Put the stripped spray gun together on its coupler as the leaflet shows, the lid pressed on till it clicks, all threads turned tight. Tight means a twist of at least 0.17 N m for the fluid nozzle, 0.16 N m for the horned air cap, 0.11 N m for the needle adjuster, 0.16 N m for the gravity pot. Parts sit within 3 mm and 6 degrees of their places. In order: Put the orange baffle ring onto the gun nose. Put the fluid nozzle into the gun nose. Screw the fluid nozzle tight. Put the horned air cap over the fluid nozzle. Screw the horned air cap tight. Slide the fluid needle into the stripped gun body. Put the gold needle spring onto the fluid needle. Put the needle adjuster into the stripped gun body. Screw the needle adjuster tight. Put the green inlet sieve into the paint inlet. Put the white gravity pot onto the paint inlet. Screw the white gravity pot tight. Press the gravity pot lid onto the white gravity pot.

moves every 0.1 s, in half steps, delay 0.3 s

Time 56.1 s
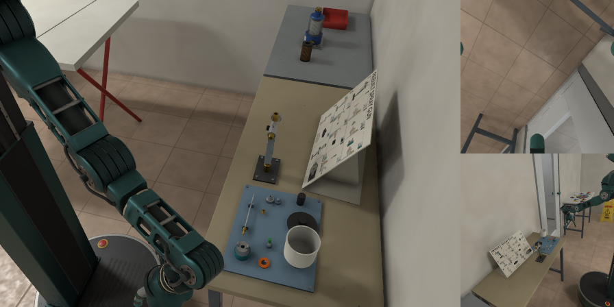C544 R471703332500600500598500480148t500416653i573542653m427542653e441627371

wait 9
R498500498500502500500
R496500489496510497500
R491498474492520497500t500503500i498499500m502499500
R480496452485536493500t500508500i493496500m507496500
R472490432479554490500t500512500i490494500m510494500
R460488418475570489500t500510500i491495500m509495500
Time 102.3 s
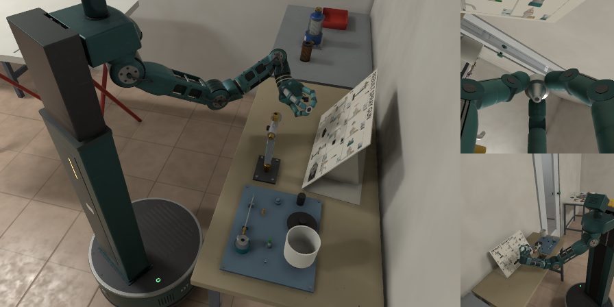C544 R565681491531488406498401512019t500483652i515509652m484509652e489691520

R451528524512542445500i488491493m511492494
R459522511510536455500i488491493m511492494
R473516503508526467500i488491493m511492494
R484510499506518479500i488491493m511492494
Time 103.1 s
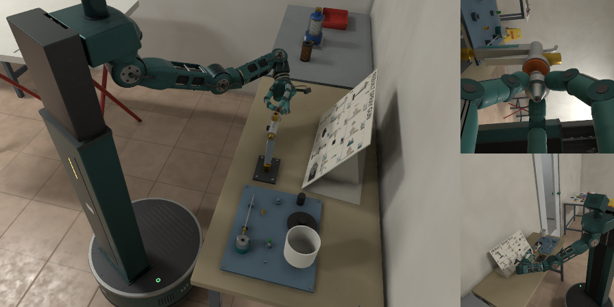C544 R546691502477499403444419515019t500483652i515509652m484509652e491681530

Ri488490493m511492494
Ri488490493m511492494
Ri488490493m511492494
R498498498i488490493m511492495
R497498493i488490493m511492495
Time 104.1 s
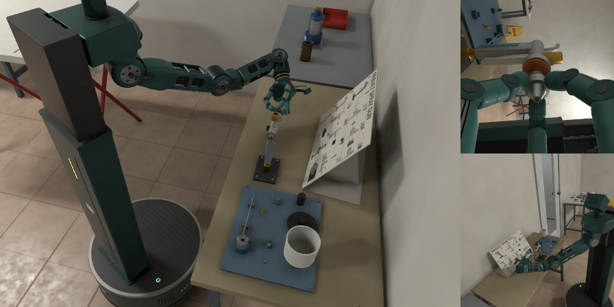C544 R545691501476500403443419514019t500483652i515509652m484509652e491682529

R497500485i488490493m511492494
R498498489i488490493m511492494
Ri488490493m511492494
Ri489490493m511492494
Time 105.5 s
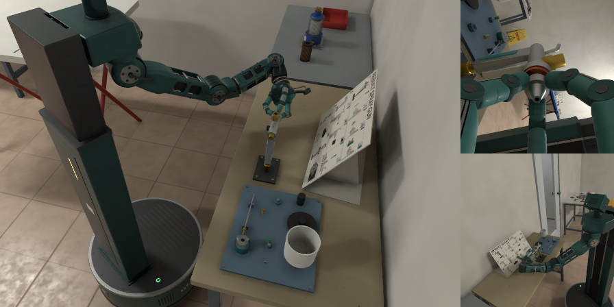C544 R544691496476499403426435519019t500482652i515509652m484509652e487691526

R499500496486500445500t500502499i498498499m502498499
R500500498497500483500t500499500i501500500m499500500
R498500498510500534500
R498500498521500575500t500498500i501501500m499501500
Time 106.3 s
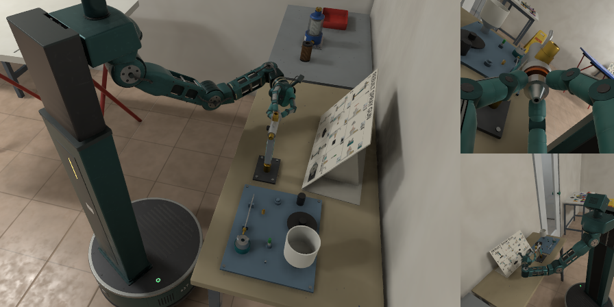C544 R544691496475500403406478525023t500480652i517510652m483510652e484695525

R500498500518500558500t500504500i496498500m504498500
Rt500504500
Rt500501500i499500500m501500500
R500500500498500491500t500503498i495497497m504498497
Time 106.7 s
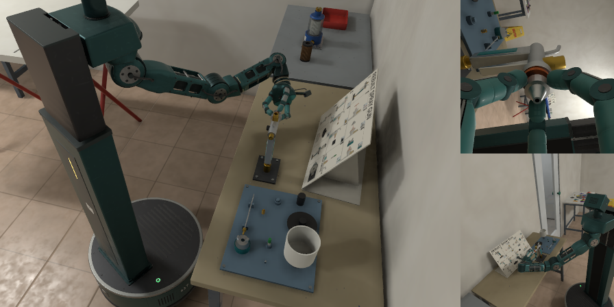C544 R544691496475499403444419515024t500480652i517510652m482510652e490687526

R500500500489500459500t500507497i491495495m508495496
R498500500479500423500t500509496i489494494m511494494
R500500502475500404500
R500500502473500402500m510494495
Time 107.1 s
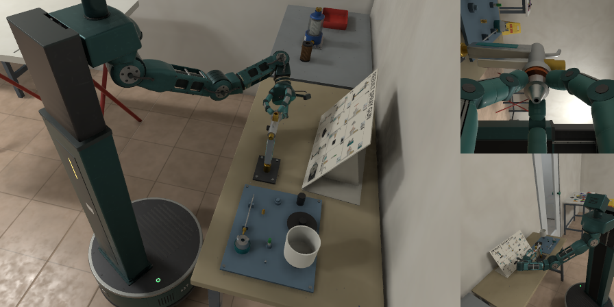C544 R544691496475500403451414513021t500481653i516509653m483510652e491685526

R500500502471500401500
R500500502472500408500t500506497i492496496m507496496
R502502502483498440500t500502499i497499499m503499499
R502500502495498483500t500499500i501500500m499500500
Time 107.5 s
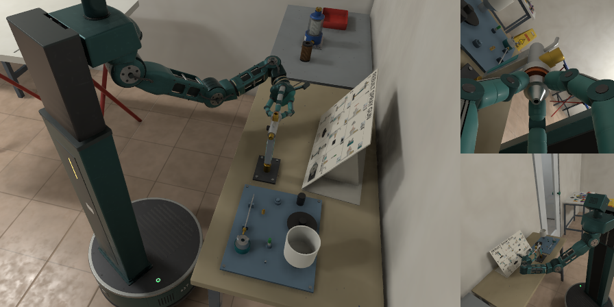C544 R544691496474501403411460523019t500482652i515509652m484509652e485694525

R500500500510500536500t500498500i501501500
R500500500519500577500t500498500i501501500m499501500
R500500500525500596500i501501500m499501500
R500500500526500600500t500499500
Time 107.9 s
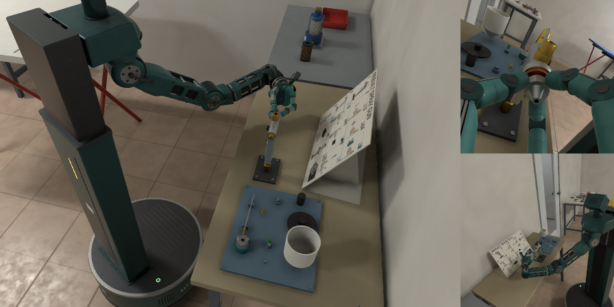C544 R544691496475500403403503525021t500481652i516509652m483510652e483696525

R500498500529500599500i501501500
R500500500526500592500t500502500i498499500m502499500
R502498500518500558500t500505500i496498500m504498500
R500500498508502522500
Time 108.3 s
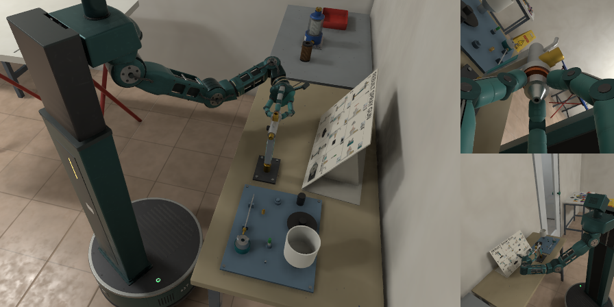C544 R544691496475499403415452522024t500479652i517510652m482510652e486692526

R500498500502502502500t500501500i499500500m501500500
R500498500498500491500t500503498i495497497m505497497
R498498500489500459500t500507496i491495495m509495495
R498500500479500423500t500509495i489494494m511493494
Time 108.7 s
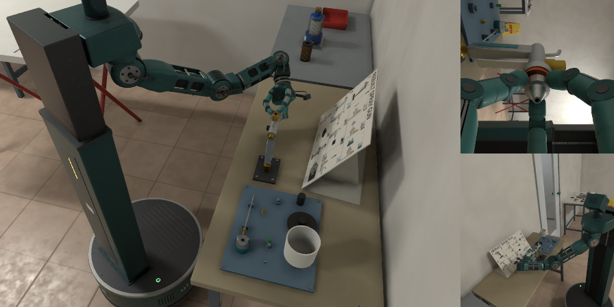C544 R544691496475500403452413512021t500481653i516509653m483510653e491685526

R500500500475500404500t500507497i492495496m509495496
R500500500471500401500t500508497i491495495m510494495
R500500502471500401500i490494495
R500500500474498408500t500506497i493496496m508495496
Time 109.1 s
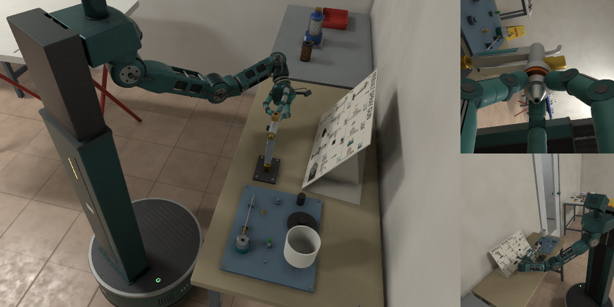C544 R544691496475500403431430518020t500481652i515509652m484509652e488689526

R500500500483498440500t500502499i498499499m503498499
R500500500495500483500t500499500i501500500m499500500
R500500500510500536500t500499500i501501500m499501500
R500500500521500577500t500498500i502501500m498501500
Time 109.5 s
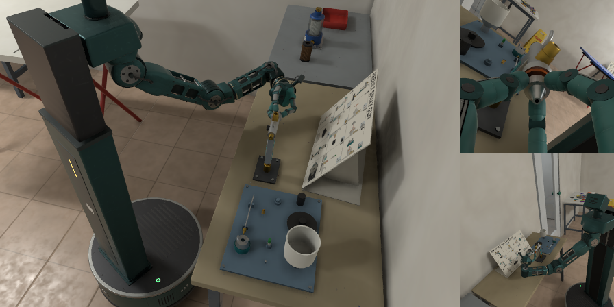C544 R544691496474500403404494526019t500482652i515509652m484509652e484696525

R500500500525500596500
R500500500526500600500
R500500500528500601500
R500498500526500592500t500502500i498499500m502499500
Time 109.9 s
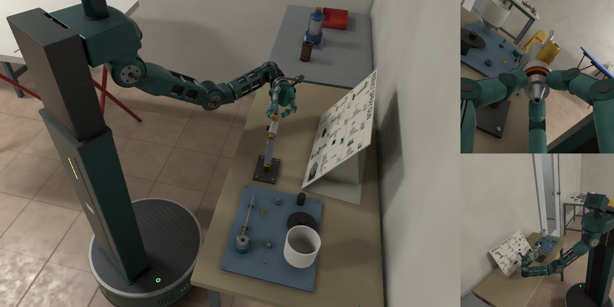C544 R544691496475500403406478525024t500480652i517510652m482510652e484695525

R500498500518500558500t500504500i496498500m504498500
Rt500504500
Rt500504500i501500500m501500500
R500500500498500491500t500502499i496498498m504498498
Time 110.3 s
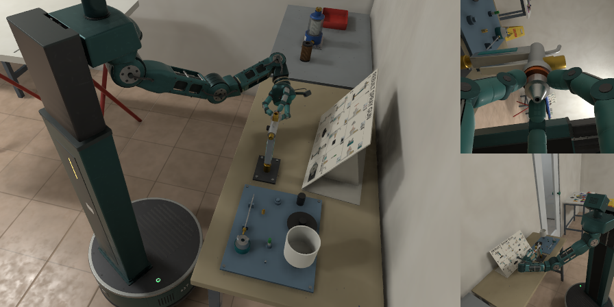C544 R544691496475499403444419515025t500479652i517510652m482510652e490687526

R500500498489500459500t500505497i492495496m508495496
R500500500479500425500t500505497
R500500500474500406500
R500500500473500402500t500506498i492495496m509495496
